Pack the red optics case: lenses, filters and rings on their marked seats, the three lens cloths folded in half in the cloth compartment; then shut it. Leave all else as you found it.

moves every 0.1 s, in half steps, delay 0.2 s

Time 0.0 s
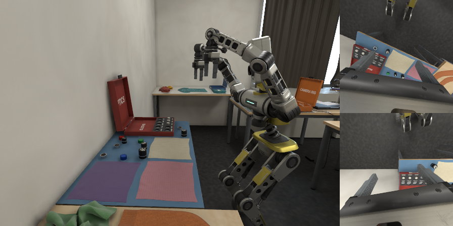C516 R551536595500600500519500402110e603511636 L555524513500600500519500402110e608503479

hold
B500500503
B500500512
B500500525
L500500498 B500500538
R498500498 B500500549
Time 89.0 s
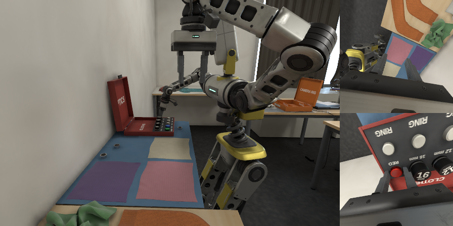C516 R480607582474596501496500400037e558527603 L515515380500600500401500485049e575494358

R500436500
R500444500
R500466500
R500486500
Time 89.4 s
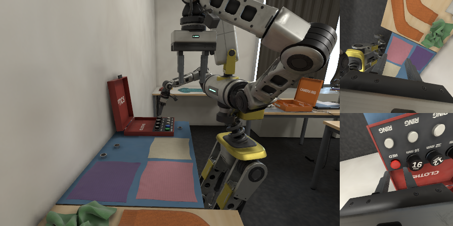C516 R480596582473596501496500400037e561526603 L516515380500600500401500485049e575494358

hold
hold
R500500500
R500500498500500500511
R497500491
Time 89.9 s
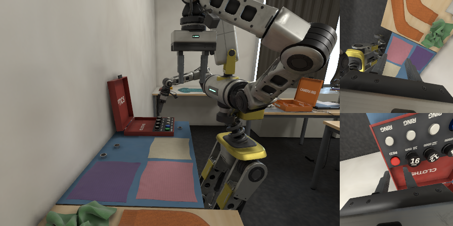C516 R480593582474596501496500400037e562525603 L516515380500600500401500485049e575494358

R496500479500500498500
R493500458501500496500
R492500442499500494500
R489500425499500492500
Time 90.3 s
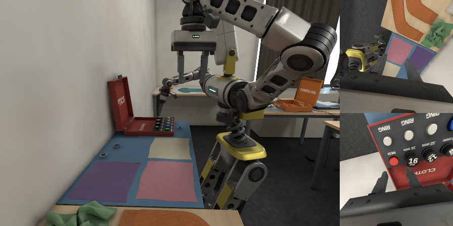C516 R480593580474597501496500400048e561526603 L516515380500600500401500485049e575494358

R489500415499500492500
R488502410499500492500
R487500412499500492500
R485500412499500492500e412536480
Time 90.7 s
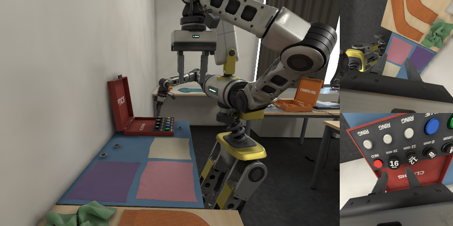C516 R478593565479598501496500400048e549530603 L516515380500600500401500485049e575494358

R486500410499500492500e410532472
R488500410499500492500e411530464
R488500410499500492500e412530456
R488500410499500492500
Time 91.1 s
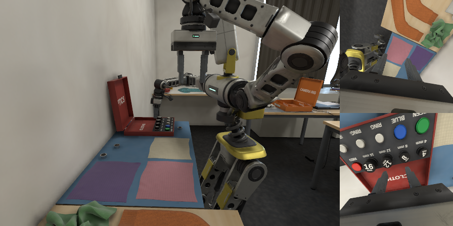C516 R475593546485599501496500400048e531538599 L515515380500600500401500485049e575493357

R488500410499500492500
R487500412499500492500
R487500412499498492500
R485500412499498492500
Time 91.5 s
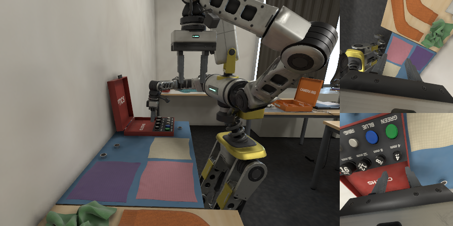C516 R472593527492600501496500400048e513544588 L515515380500600500401500485049e575494357

R483500412499500492500
R471500422
R455502433498500498500
R437504446
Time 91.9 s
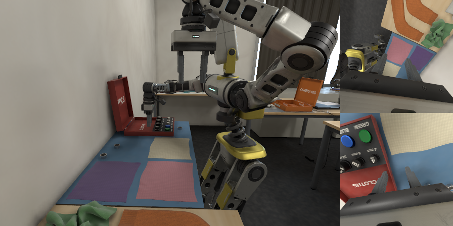C516 R468593508498600500497500400048e498548573 L515515380500600500401500485049e575494357

R425504452500500500500
R421504455
R421504455
R420506457
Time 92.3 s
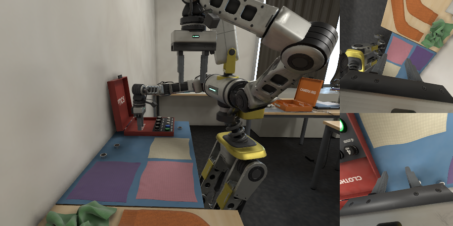C516 R456594495500600500496500400048e489549558 L515515380500600500401500485049e575494357

R420506457
R422508458
R428510461
R448526472
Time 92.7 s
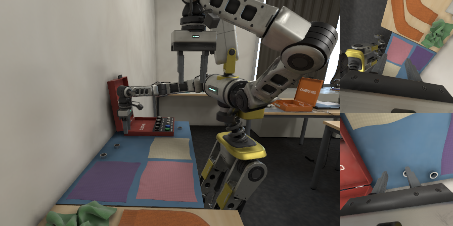C516 R439595486500600500496500400048e484547542 L515515380500600500401500485049e575494357

R470540486
R487540496
R494526499
R498512500
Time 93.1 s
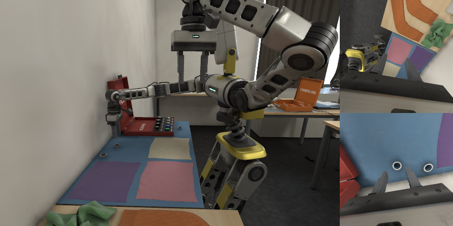C516 R428600480500600501496501400048e483546527 L516515380500600500401500485049e575494357

R500506500
hold
hold
R500506500
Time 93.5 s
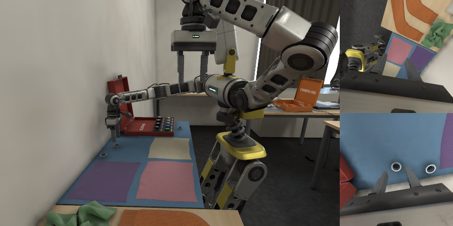C516 R427603480500600500496500400048e483548526 L516515380500600500401500485049e575494357

R500518500
R502536500
R502546500
R500540498
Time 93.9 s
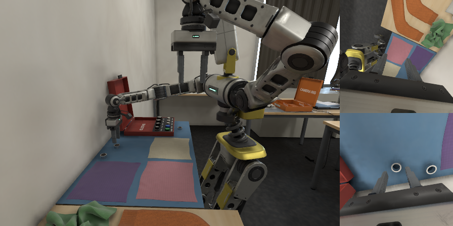C516 R427605480499600500496500400048e483548526 L516515380500600500401500485049e575494357

R500524498
R500510500
hold
hold
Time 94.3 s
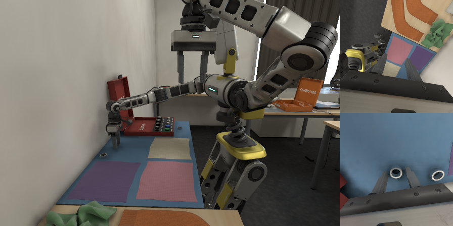C516 R428613480499600500497500400048e484552524 L515515380500600500401500485049e575494357

hold
R500500500500500500494
hold
R500500500500500500494
hold
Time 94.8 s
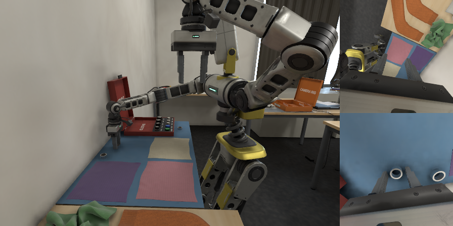C516 R428614480499600500496500400043e484552524 L516515380500600500401500485049e575494357

R500500500500500500494
hold
R500500500500500500494
hold
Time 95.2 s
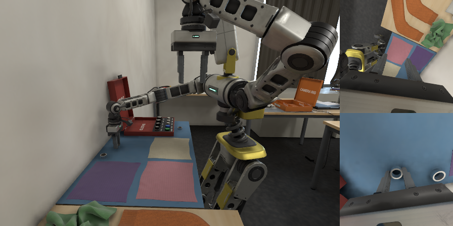C516 R428614480499600500496500400032e484552524 L516515380500600500401500485049e575494357

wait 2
R500492500
R500480500
R500458500
R504444501
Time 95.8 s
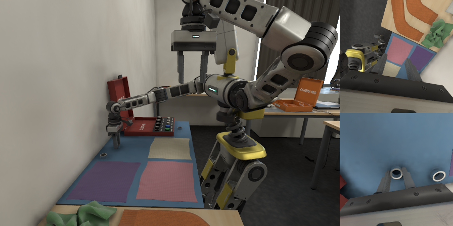C516 R428613480499600500496500400031e484552524 L515515380500600500401500485049e575494357

R521446510
R543460522
R561476533
R575486538
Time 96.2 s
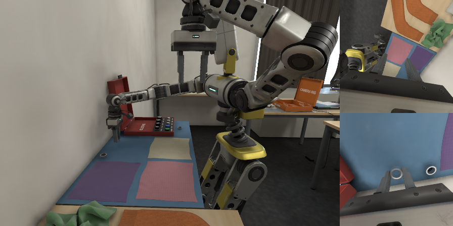C516 R429603480499600500497500400031e483548529 L515515380500600500401500485049e575494357

R578490538
R578490540
R578492540
R580492541
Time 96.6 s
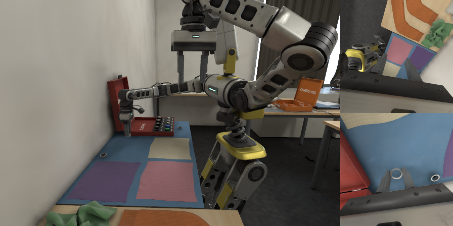C516 R444599488498600500497500400031e485549547 L515515380500600500401500485049e575494357

R580492539
R578492538
R576492542
R570494549
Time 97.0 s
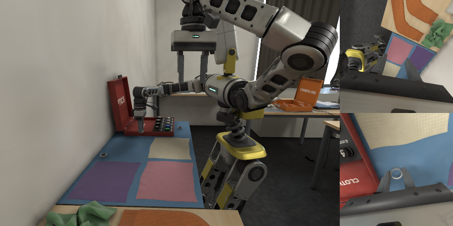C516 R461597496498600500497500400031e491549561 L515515380500600500401500485049e575494357

R560496560
R553500568
R550502572
R548500574
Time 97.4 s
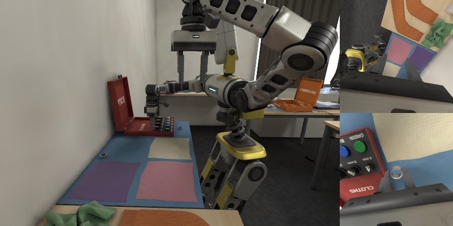C516 R475595506498600500496500400031e499549574 L516515380500600500401500485049e575494357

R546498573500500498500
R546500573
R546502573
R543500575
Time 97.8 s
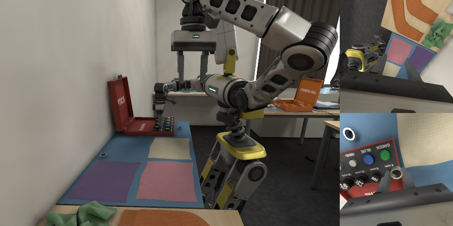C516 R486595522499600500496500400031e513545589 L515515380500600500401500485049e575494357

R531500579500506500500
R516500582500510500500
R507500585500512500500
R503500586500514500500
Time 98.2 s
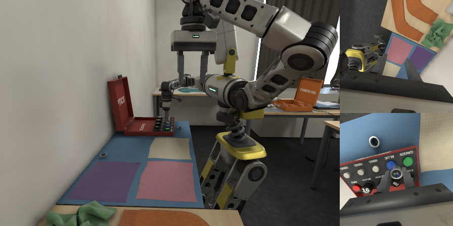C516 R494595538499600500495500400031e532538600 L516515380500600500401500485049e575494357

R503500588500514498500
R501502586502514500500
R502508569502512500500
R501516549500508500500
